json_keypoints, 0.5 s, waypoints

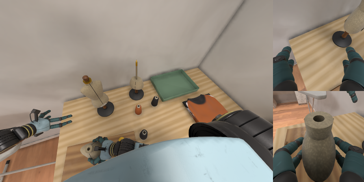R 213 187 128, 27 79 -55, 95 -32 0, 67, tips 19 -41 131, 19 42 131, -19 44 131, -19 -43 131. L 450 361 187, 61 -36 -71, -50 -86 0, 112, tips 19 73 127, 19 -73 127, -19 -73 127, -19 73 127. Base. Head -19 55. Camera 119 -20 729, 54 -19 -82, -32 -95 0
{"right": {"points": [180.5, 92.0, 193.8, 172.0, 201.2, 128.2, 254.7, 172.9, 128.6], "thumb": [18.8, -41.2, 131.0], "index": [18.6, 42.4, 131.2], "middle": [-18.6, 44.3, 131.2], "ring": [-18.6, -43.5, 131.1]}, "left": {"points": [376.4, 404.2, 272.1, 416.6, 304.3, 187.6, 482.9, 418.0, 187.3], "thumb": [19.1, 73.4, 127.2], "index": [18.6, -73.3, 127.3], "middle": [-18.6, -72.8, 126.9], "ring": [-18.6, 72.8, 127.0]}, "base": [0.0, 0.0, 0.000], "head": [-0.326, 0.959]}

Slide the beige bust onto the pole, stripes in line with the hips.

{"right": {"points": [301.9, -3.9, 312.7, 311.0, 102.4, 246.7, 377.2, 72.0, 247.1], "thumb": [18.6, -28.4, 130.3], "index": [18.6, 21.5, 129.3], "middle": [-18.6, 22.8, 129.4], "ring": [-18.6, -22.4, 129.3]}, "left": {"points": [376.8, 403.8, 272.0, 417.0, 303.9, 187.6, 483.4, 417.7, 187.2], "thumb": [19.2, 73.8, 126.5], "index": [18.6, -73.3, 127.4], "middle": [-18.6, -72.8, 126.8], "ring": [-18.6, 73.6, 126.4]}, "base": [0.0, -0.1, 0.000]}
